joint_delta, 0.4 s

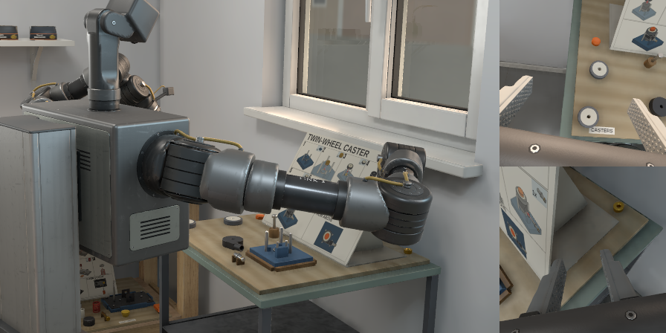R joints 75 52 -67 97 -56 -8 -94, 656 -265 125, 54 47 -70, 66 -75 0, 41. L joints 85 68 -53 125 -83 -7 -56, 531 366 242, 62 -24 -74, -36 -93 0, 110. Torso joints 751. Base. Camera -767 -1285 631, 68 71 -21, 73 -69 2

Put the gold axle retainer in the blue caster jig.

R494388458230552553362500 L500500500499501500499500
